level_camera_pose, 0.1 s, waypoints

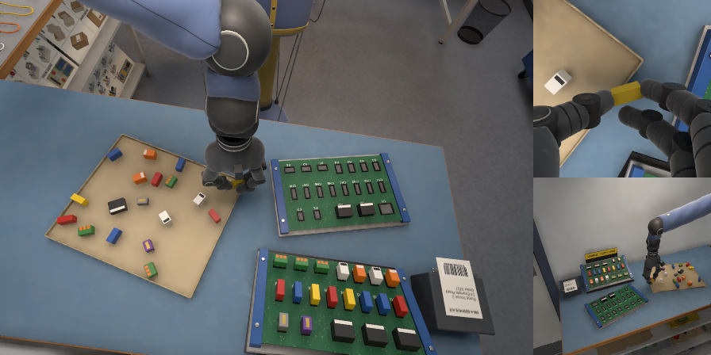R -20 575 258, 0 100 0, 98 0 21, 14, tips 0 -19 175, 15 27 179, -15 7 173. Camera 657, 8 90 43, 100 -9 0
R495644315500600500598500521014t500500500i500500500m500500500

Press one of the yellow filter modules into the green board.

R511638315501600501590498543001t500513494i500476492
